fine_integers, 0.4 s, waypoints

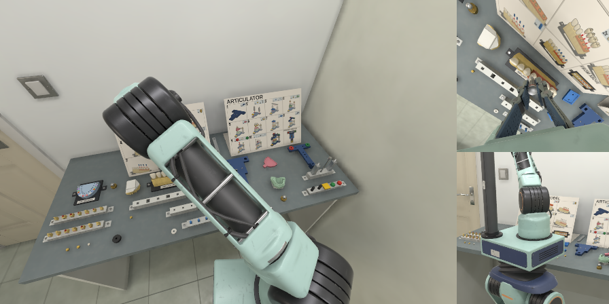R 491 390 134, 0 0 -100, 93 -36 0, 16. Base. Camera -1 133 741, 67 -2 -74, -3 -100 0
49063,39032,13394,25874,17803,20,1626,0,0,0

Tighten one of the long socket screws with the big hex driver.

49040,38981,13938,24261,20044,-74,38,4,14,0
